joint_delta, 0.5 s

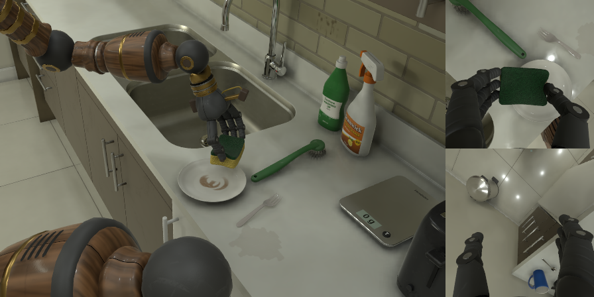R joints 52 0 61 0 -113 -90, 699 -236 1115, 0 0 -100, 0 100 0, 126, tips 0 -75 145, 23 74 147, 0 74 147, -23 74 147. L joints 8 39 92 -139 76 -93, 574 469 993, 40 -3 -91, -7 -100 0, 75, tips 0 52 145, 23 -40 147, 0 -41 147, -23 -42 147. Torso joints 931. Camera 783 -490 1680, -18 79 -58, 97 25 4

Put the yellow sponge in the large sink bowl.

L369683492610365674485t500496500i500502500m500503500r500503500
